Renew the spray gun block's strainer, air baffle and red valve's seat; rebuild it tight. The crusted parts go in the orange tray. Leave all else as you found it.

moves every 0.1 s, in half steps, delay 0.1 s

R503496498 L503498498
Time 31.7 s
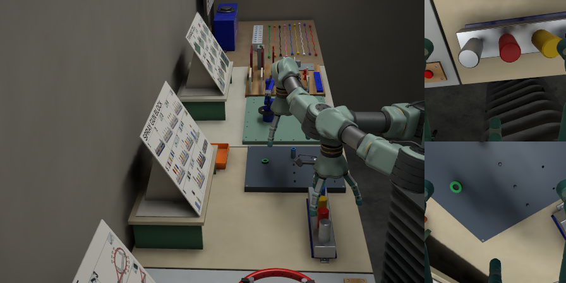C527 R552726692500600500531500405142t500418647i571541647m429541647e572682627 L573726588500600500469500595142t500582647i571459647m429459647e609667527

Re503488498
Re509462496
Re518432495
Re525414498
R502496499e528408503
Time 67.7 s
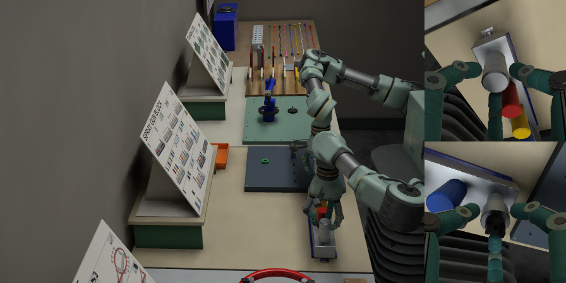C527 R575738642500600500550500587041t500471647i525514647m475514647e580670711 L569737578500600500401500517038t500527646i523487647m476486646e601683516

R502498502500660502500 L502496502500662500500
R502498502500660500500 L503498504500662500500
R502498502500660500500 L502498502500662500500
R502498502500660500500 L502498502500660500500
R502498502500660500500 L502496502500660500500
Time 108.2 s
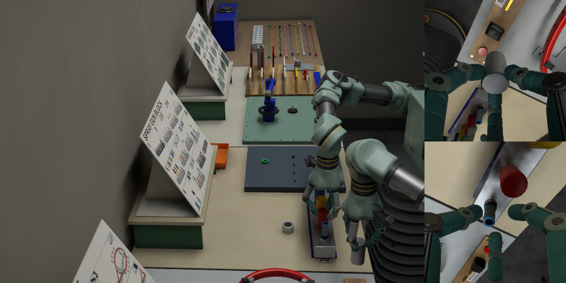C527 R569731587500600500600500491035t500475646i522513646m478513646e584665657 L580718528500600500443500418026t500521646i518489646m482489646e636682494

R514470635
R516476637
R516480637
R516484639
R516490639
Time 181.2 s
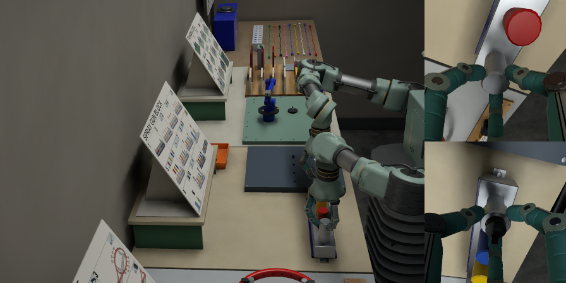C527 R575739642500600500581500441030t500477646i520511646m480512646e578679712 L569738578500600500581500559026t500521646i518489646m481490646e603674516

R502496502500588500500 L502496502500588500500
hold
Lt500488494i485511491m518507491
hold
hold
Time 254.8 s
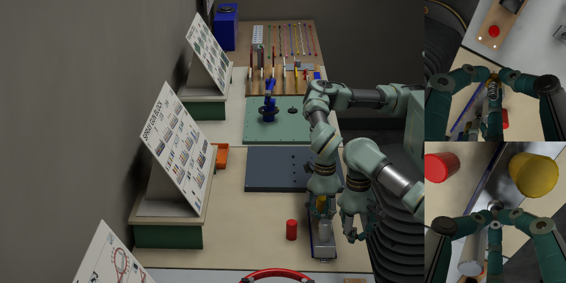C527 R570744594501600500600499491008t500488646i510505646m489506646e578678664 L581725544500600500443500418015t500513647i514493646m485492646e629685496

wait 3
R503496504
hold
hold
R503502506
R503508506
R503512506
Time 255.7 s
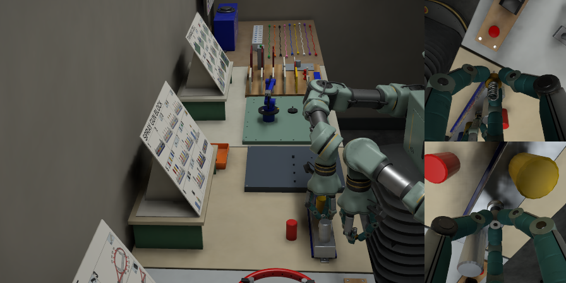C527 R570744594500600500600500491008t500488646i510505646m489506646e578678664 L581725544500600500443500418015t500513647i514493646m485492646e629686496

R503510504i489496494m510493493 Lt499492497i489505495m511506495
hold
hold
hold
R502498502
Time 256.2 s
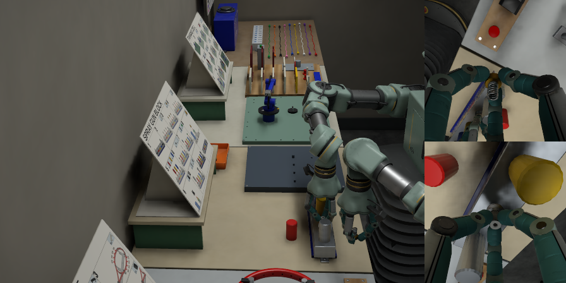C527 R570746594500600500600500491008t500488646i510506646m488506646e578680664 L581725544500600500443500418015t500513647i514492646m486492646e629686496

Rm511495494
hold
R502500502
R503506504
R503510504
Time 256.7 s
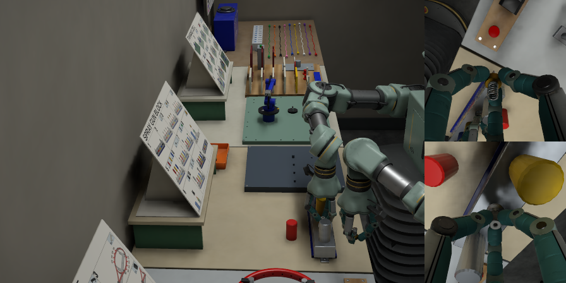C527 R570746594500600500600500491009t500488646i510506646m488506646e578680664 L581725544500600500443500418015t500513647i514492646m486492646e629685496

R503512504
R502508502
R502504502
Ri490494494
hold
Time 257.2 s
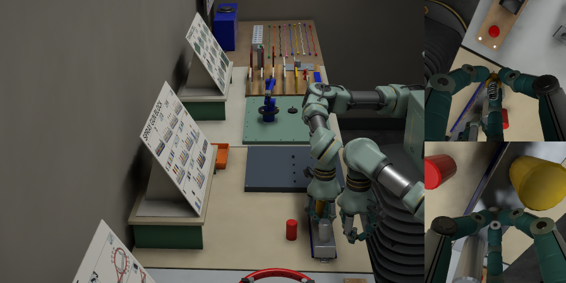C527 R570748594500600500600500491008t500488646i510506646m488506646e577681664 L581725544500600500443500418015t500513647i514492646m486492646e629685496

hold
Rt500504498i495497497m506497497
Rt500501500i499500500m500499500
Rt500498500i501501500m499501500
Rt500497500i502502500m498501500
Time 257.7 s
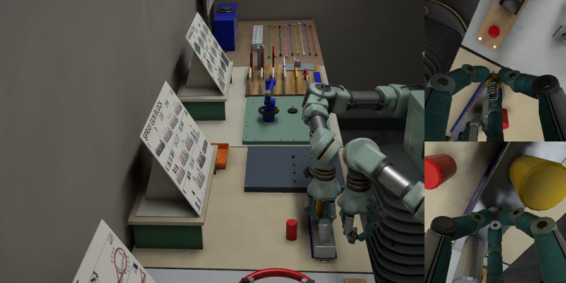C527 R570748594500600500600500491011t500487647i510506646m487507646e577681664 L581725544500600500443500418015t500513647i514492646m486492646e629686496

Rt500496500i504502500m497502500
Rt500493500i508505500m494504500
Ri509505501
Ri506503501m498502500
Ri502501500
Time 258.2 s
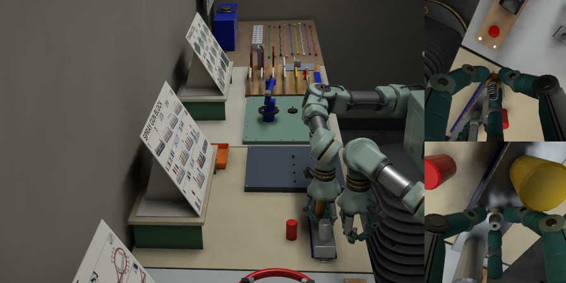C527 R570748594500600500600500491027t500479646i519511646m481510646e577681664 L581725544500600500443500418015t500513647i514492646m486492646e629686496

Lt499492496i489505494
L502496502
hold
R502484502
R503460504
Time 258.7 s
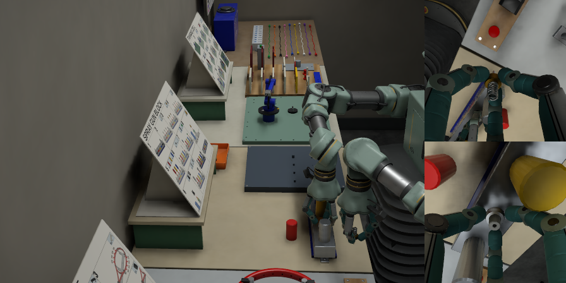C527 R570748594500600500600500491026t500479646i519511646m482510646e577681664 L581725544500600500443500418015t500513647i514492646m485492646e629685496

R504432514 L500498514
R504410534 L496498533
R508404563 L490498564
R511408595 L482496593
R514420619 L477496618
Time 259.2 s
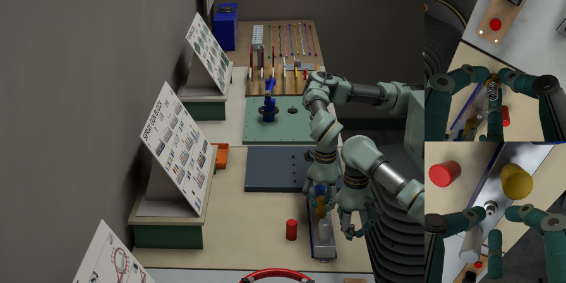C527 R571732602500600500600500491026t500479646i519511646m482511646e578670673 L579725551500600500443500418015t500512647i514492646m485492646e622685500

R514436635 L475498630
R515450641 L475502632
R517462645 L475506632
R518472647 L477512628
R518480649 L476520626
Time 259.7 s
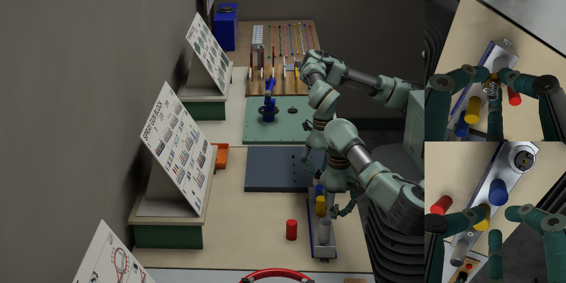C527 R573722630500600500600500492026t500479646i519511646m482510646e580663700 L574727577500600500443499418015t500512647i514492646m485492646e601684515

R517486645 L480534610
R516492639 L485544587
R514498617 L491552556
R512500591 L498550529
R510500557 L499540510
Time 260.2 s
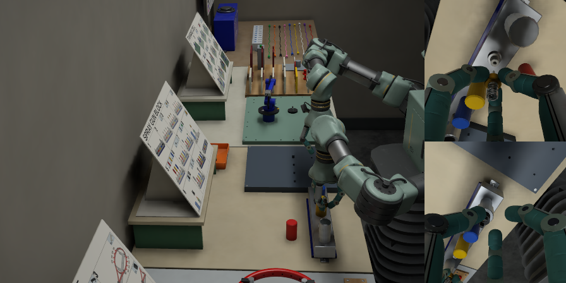C527 R576721656500600499600500491026t500479646i519511646m482510646e588663725 L570735594500600500443500418015t500512647i514492646m485492646e589689528

R506500529 L502524502
hold
hold
hold
hold
hold
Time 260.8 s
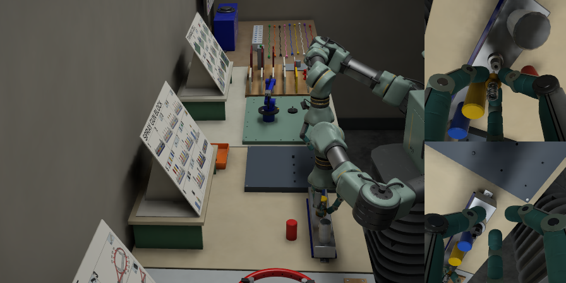C527 R576722660500600500600500491026t500479646i519511646m482510646e590663729 L570739594500600500443500418015t500512647i514492646m485492646e589692528

hold
L502498498
R502498498
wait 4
L502502498
L501506496
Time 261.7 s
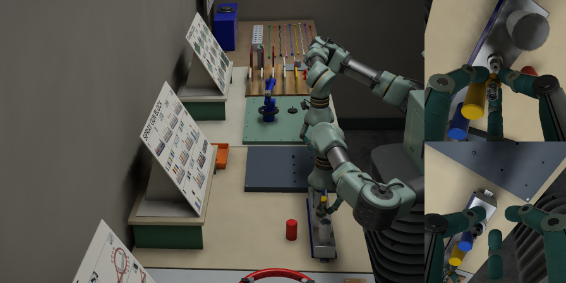C527 R576722659500600500600500491026t500479646i519511646m482510646e589663728 L570739594500600500443500418015t500512647i514492646m485492646e589692528

L501510496
L500510498
hold
L502502500
Lt499492496i490506495m512505494
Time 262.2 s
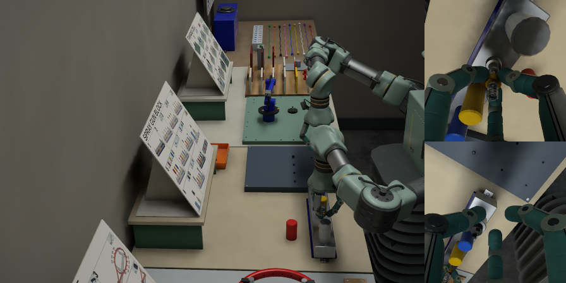C527 R576722659500600500600500491026t500479646i519511646m482510646e589663728 L570741593500600500443500418015t500512647i514492646m485492646e590693527

hold
hold
hold
hold
L502510502
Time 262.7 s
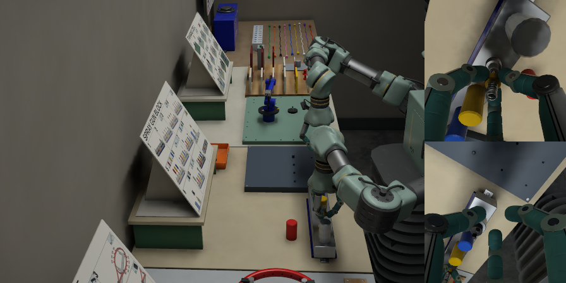C527 R576722659500600500600500491026t500479646i519511646m482510646e589663728 L570741593500600500443500418015t500512647i515492646m486491646e590693527

L502520502
L502526502
L502524500
Lt499493496i489505494m511507494
L502506500
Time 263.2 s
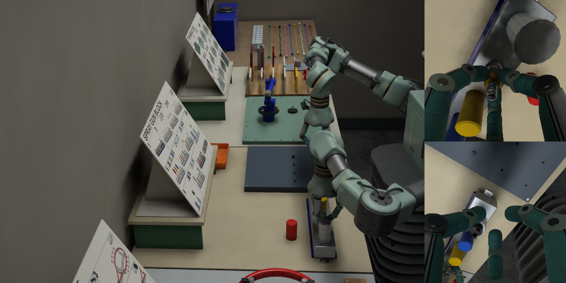C527 R576722659500600500600500491026t500479646i519511646m482510646e589663728 L570745593500600500443500418015t500512646i515492646m486491646e590696527

hold
hold
Lt499494497i492504496m508505496
Lt500498499i497501499m503502499
Lt500501500i501500500m499500500
Lt500502500i502499500m498499500
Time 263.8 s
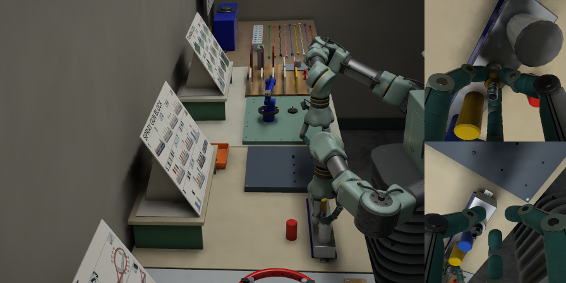C527 R576722660500600500600500491026t500479646i519511646m482510646e589663728 L570746593500600500443500418016t500513646i515492646m485491646e590696527

Lt500503500i503498500m497498500
Lt500504500i503498500m497498500
Lt500512500i508495500m492495500
Li505496500m494497500
hold
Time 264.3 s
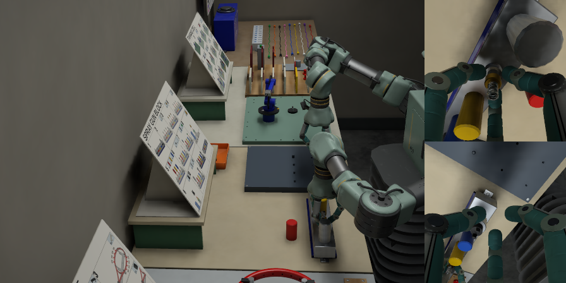C527 R576722659500600500600500491026t500479646i519511646m482510646e589663728 L570746593500600500443500418031t500523647i521488646m479488646e590696527

hold
Li501500500
hold
L502494502
L502478502
L502460502
L502444500
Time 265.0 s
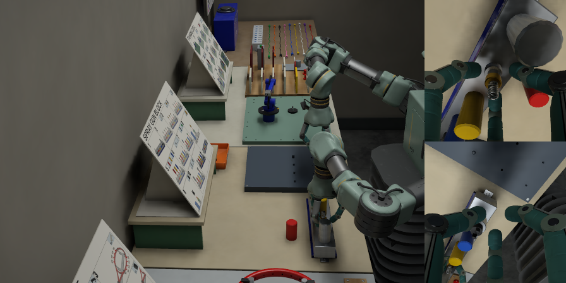C527 R576722659500600500600500491026t500479646i519511646m482510646e589663728 L570744593500600500443500418038t500527646i524487646m477487646e590695527

L498438502
L486444504
L467458508
L437480514
L416502521
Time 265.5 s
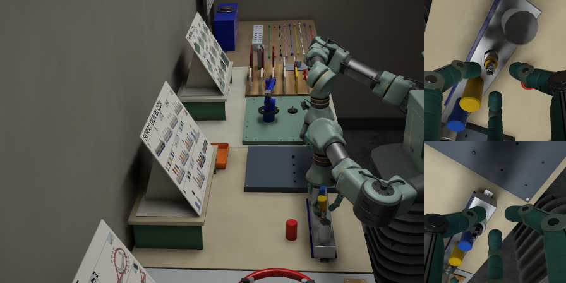C527 R576722659500600500600500491026t500479646i519511646m482510646e589663728 L567734594500600500443500418038t500527646i524487646m477487646e589688529

L406526523
L414542520
L433546515
L457542510
L477526507
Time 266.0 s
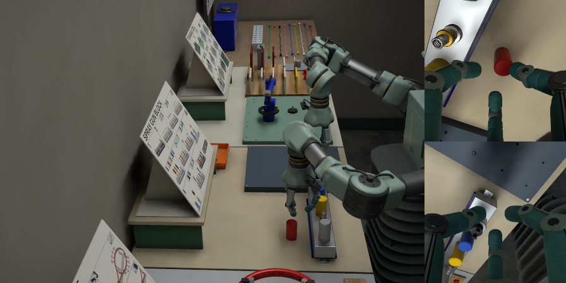C527 R576722660500600500600500491026t500479646i519511646m482510646e589663728 L550741598500600500443500418038t500527646i524487646m477487646e584691537

L492512503
hold
hold
L502498500
hold
L502508500
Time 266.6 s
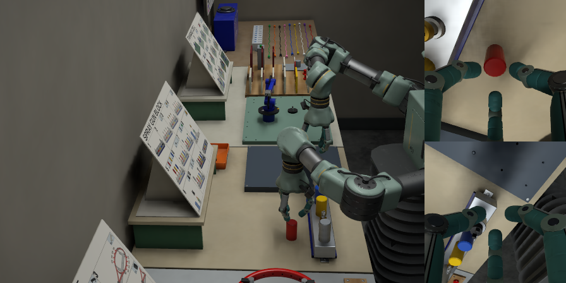C527 R576722660500600500600500491026t500479646i519511646m482510646e589663728 L548743598500600500443500418038t500527646i524487646m477487646e583692538

L502526500
L504542499
L504546499
L504538501
hold
